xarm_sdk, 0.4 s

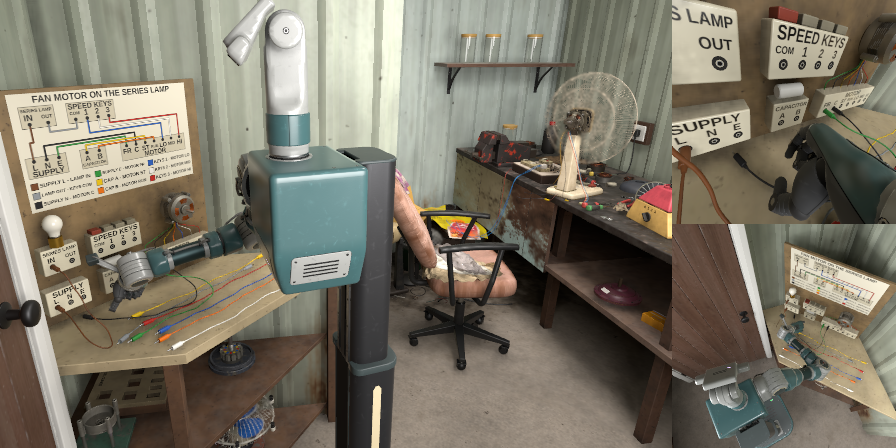R 432 -507 850, 44 -18 -88, -22 -97 9, 17, tips 17 24 106, 17 68 107, 6 44 74, -10 40 66, -22 39 59. Base. Camera 248 788 1520, -31 -88 -35, -94 34 0
arm.set_servo_cartesian([432.1, -506.6, 849.7, 174.2, -27.9, -10.0])
arm.set_gripper_position(148)
arm.move_thumb(16.7, 23.9, 105.9)
arm.move_index(17.2, 67.7, 107.2)
arm.move_middle(6.3, 43.6, 73.8)
arm.move_ring(-9.7, 40.3, 65.8)
arm.move_little(-21.6, 39.0, 59.3)
base.move(0.0, 0.0, 0.0)

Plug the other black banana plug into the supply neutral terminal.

arm.set_servo_cartesian([449.1, -522.3, 833.0, 173.7, -28.9, -15.0])
arm.set_gripper_position(142)
arm.move_thumb(16.7, 24.5, 106.6)
arm.move_index(17.0, 68.6, 106.9)
arm.move_middle(6.3, 43.6, 75.1)
arm.move_ring(-10.5, 40.3, 66.3)
arm.move_little(-21.4, 38.8, 58.9)
